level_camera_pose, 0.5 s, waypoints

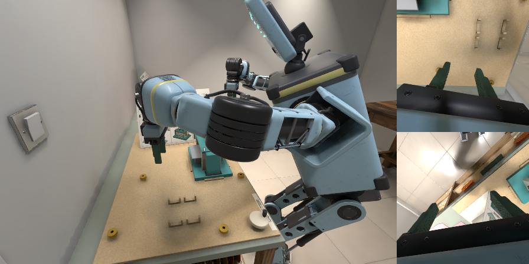R 182 317 1020, 0 100 0, -36 0 -93, 110. L -137 333 524, 1 100 1, -5 1 -100, 52. Base. Camera 1359, -1 43 90, 100 3 0
R546579505500600500464500407110 L466583381501600501495501400052 B500500500

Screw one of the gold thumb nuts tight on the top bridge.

L444587354501600500558500418052
